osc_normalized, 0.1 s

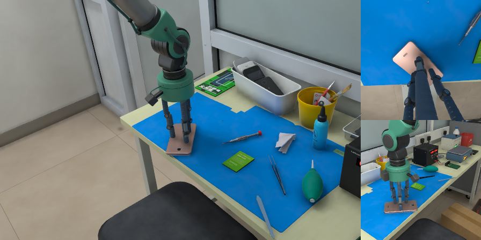R 772 54 26, -1 0 -100, 70 -72 0, 44. Camera 240 -756 710, 46 70 -55, 79 -60 -11

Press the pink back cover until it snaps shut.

[-0.003, 0.000, 0.096, 0.007, -0.004, 0.000, -0.32]
